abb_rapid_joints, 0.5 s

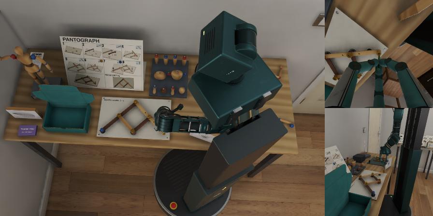R joints -64 -25 131 -41 -100 -102, 209 105 927, 0 0 -100, -92 40 0, 3, tips 0 -10 152, 8 4 152, -9 5 152. Torso joints 812. Base. Camera -245 355 2328, 36 -19 -92, -48 -88 0
MoveAbsJ [-64.3,-25.4,130.5,-40.8,-100.1,-101.6], vmax, fine, tool0;
g_MoveTo 2.8;
Set_thumb [0.0,-9.6,151.6];
Set_index [7.6,4.4,152.1];
Set_middle [-9.2,5.3,151.7];
Set_torso [812.2];
Set_base [0.0,0.0,0.0];

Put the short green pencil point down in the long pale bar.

MoveAbsJ [-67.5,-24.8,127.7,-43.0,-100.8,-98.6], vmax, fine, tool0;
g_MoveTo 0.0;
Set_thumb [0.0,-5.9,149.8];
Set_index [1.6,-0.6,149.1];
Set_middle [-4.2,0.3,148.7];
Set_base [0.0,0.1,0.0];
